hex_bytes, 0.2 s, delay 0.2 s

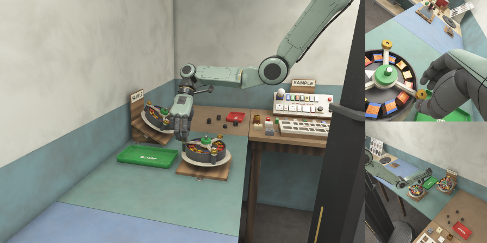R 7 384 965, 0 100 0, -34 0 -94, 32, tips 19 31 148, 31 82 150, 8 81 150, -13 48 79. Base. Camera 512, 0 32 95, 100 0 0

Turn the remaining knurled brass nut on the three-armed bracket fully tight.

755951800800800800BD77FA80680E80A7F480A8008008008008008008018007FD
